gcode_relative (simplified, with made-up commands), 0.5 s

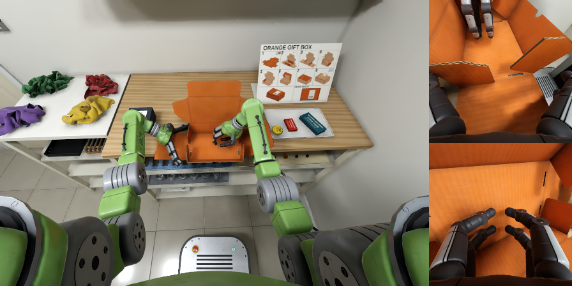R 566 -23 903, 4 47 -88, 8 88 47, 15, tips 19 -16 146, 18 16 146, -18 16 146, -18 -16 146. L 544 127 901, -12 -82 -56, -98 18 -5, 126, tips 18 101 127, 18 -104 128, -18 -102 129, -18 103 128. Base. Head 0 56. Camera 102 1 1575, 56 0 -83, 0 -100 0

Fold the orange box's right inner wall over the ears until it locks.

T1 G91 G1 X0.0 Y0.0 Z0.0 A0.0 B0.0 C0.0 S27.9
T1 M100 (thumb) -0.1 0.9 0.5
T2 G91 G1 X-5.0 Y-12.3 Z-4.2 A-0.5 B-2.5 C6.6 S126.1
T2 M100 (index) 0.0 2.1 1.6
